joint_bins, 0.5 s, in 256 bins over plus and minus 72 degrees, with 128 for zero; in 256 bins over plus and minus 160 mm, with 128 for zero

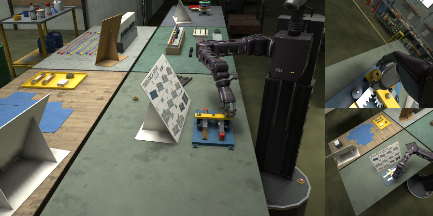R joints 90 52 -92 98 90 -51 3, 544 -139 90, -2 2 -100, 72 70 0, 41, tips 13 12 104, 19 66 105, 5 65 105, -8 33 53, -18 33 48. Torso joints 644. Base. Camera 1707 245 739, -75 -47 -46, -53 85 -2

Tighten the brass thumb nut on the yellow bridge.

129 123 127 129 120 128 137 96 128 128 128 128 128 128 128 128 128 128 128 129 129 127 130 128 128 128 128
